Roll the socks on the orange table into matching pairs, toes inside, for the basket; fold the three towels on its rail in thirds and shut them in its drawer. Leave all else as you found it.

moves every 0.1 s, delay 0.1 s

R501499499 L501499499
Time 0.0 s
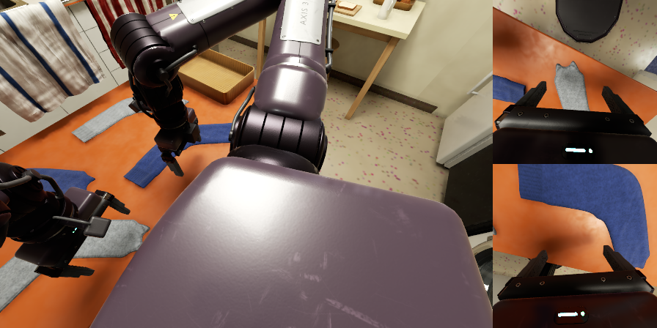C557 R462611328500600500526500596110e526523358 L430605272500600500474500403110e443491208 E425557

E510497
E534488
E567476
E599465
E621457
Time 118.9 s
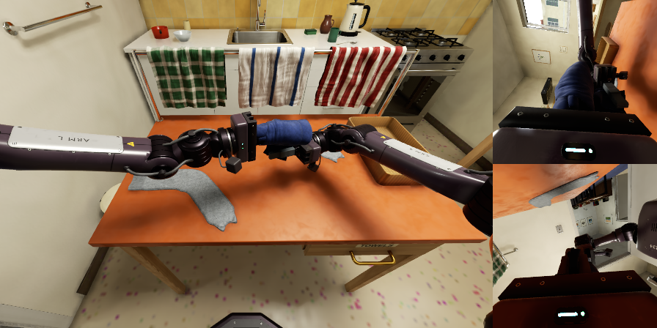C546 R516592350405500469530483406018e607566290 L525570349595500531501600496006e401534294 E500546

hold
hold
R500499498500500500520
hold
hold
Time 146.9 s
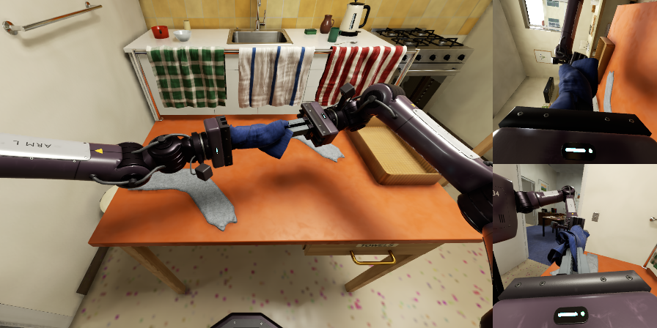C546 R520570347405500469470476592014e606567290 L511570344595499531501600498006e395527285 E500546

R500499498509500503539
R500499498509500503540
R500499498509500503530
R500499498508500503536
R500500498508500502500
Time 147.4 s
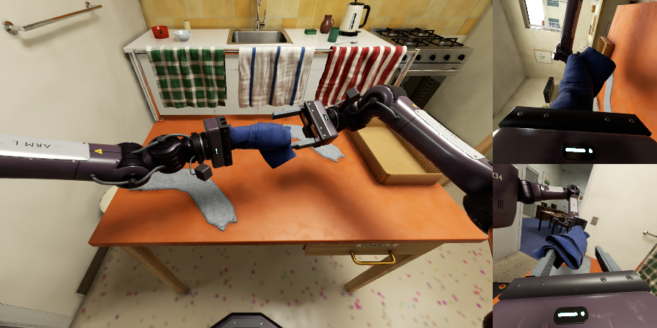C546 R521570347405500469472459587086e607566289 L511570344595499531501600498006e395528285 E500546

R500500498509500503500
R501499498513500504500
R501499499517501505500 L500499498499500499500
R502500500518501506500 L500499498495500498500e497508501
R503501499518500506500 L500499499490500497500e495511500
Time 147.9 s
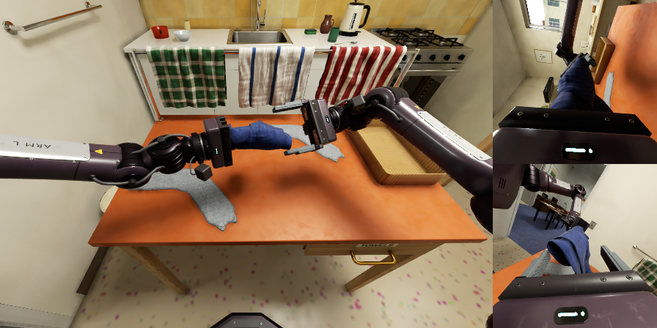C546 R521570347405500470476437574100e609565288 L511570344595499531502600496006e394528285 E500546

R504500500519500506500 L500499499488500496500e493514499
R504501501519500506500 L500499499488500496500e493516499
R504501501518500506500 L500499499488500496500e492517498
R504501501518500506500 L500498499488500496500
R505502501518500506500 L500498499488500496500
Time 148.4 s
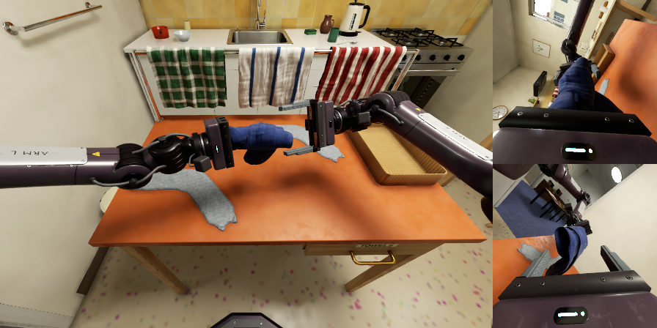C546 R524571348405500469485413547100e610562287 L512570344595499531509596474006e390535284 E500546

R505502502518500506500 L501498499489500496500e499508501
R505501502518500506500 L502498499489500496500
R505502501518500506500 L501498499488500496500e497512500
R504502501519500506500 L501498499488500496500
R504502501519500506500 L501498499488500496500
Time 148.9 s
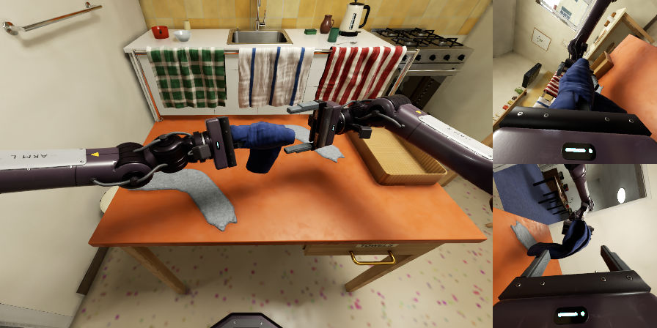C546 R527573350405499469496401513100e611560286 L512569344595499531516587453006e388540283 E500546

R503502501518501505500 L501497500488500496500
R503503501517501505500 L502498500488500496500
R503503500517500506500 L502498499488500496500
R503504500517500506500 L502497499488500496500
R503504501517500505500 L502497500489500496500
